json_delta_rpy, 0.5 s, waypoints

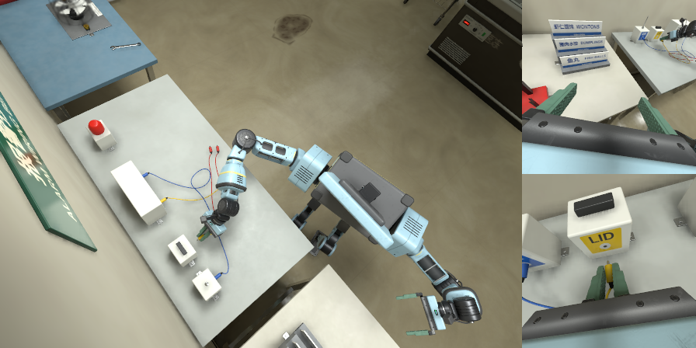R 641 -438 881, 68 -14 -72, -21 -98 0, 14. L 398 383 1055, 60 -60 -53, -70 -71 0, 110. Base. Camera 810 -189 2186, -41 -16 -90, -61 78 13

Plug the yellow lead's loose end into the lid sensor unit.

{"right": {"position": {"x": 27.5, "y": -4.7, "z": 0.6}, "rotation": {"roll": -0.6, "pitch": -0.4, "yaw": -0.5}, "grip": 0.00}, "left": {"position": {"x": 0.1, "y": 0.0, "z": -0.1}}}
